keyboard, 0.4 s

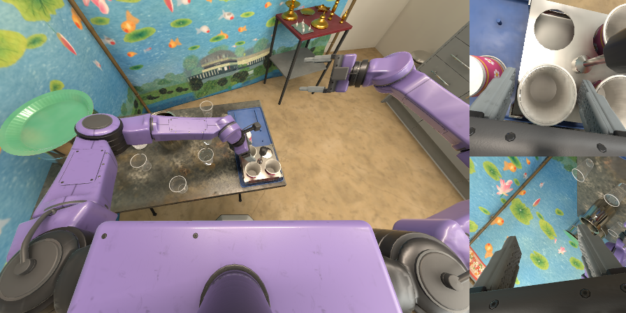R 233 337 466, -82 34 45, -1 79 -61, 71. L 70 618 335, 47 88 6, 15 -1 -99, 77. Base. Head 0 63. Camera 698, 0 89 45, 100 0 0

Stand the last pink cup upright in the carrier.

L> a4 r26 s1
